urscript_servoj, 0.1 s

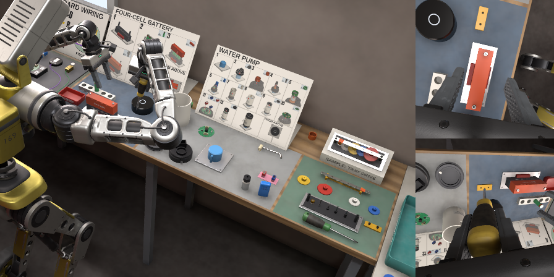R joints 102 69 -71 116 -70 95 -148, 382 -243 296, 18 29 -94, -37 91 20, 29. L joints 70 16 -56 96 -104 100 -14, 439 -15 180, 3 -34 -94, -100 -8 0, 56. Torso joints 381. Base. Camera -790 -1109 1381, 67 33 -67, 53 -84 11
servoj([1.7768, 1.2089, -1.2372, 2.0282, -1.2145, 1.6590, -2.5876]) # right
rq_move(187) # right
servoj([1.2134, 0.2769, -0.9754, 1.6820, -1.8112, 1.7383, -0.2441]) # left
rq_move(126) # left
set_torso([0.381])
set_base([0.000, 0.000, 0.0000])

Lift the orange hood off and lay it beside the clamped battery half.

servoj([1.7765, 1.2063, -1.2379, 2.0246, -1.2162, 1.6590, -2.5880]) # right
rq_move(254) # right
servoj([1.1491, 0.2993, -1.0115, 1.6922, -1.8577, 1.6758, -0.2712]) # left
rq_move(139) # left
set_base([0.000, 0.000, -0.0003])
